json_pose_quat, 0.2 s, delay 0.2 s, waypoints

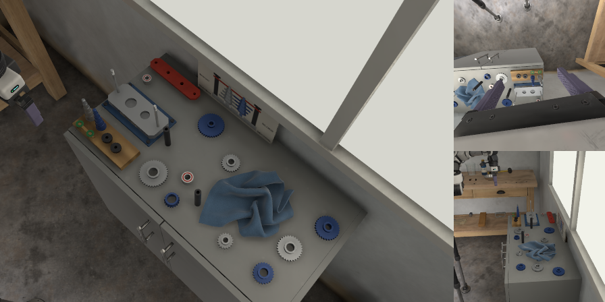R 525 109 330, 0 0 -100, 0 100 0, 110. Base. Camera 347 -460 1081, 40 18 -90, 54 -84 7
{"arm": {"position": [0.525, 0.109, 0.330], "rotation": [0.000, 0.000, 1.000, 0.000], "gripper": 0.110}, "base": [0.000, 0.000, 0.000]}

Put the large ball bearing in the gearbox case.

{"arm": {"position": [0.526, 0.109, 0.330]}, "base": [0.070, -0.071, -0.106]}
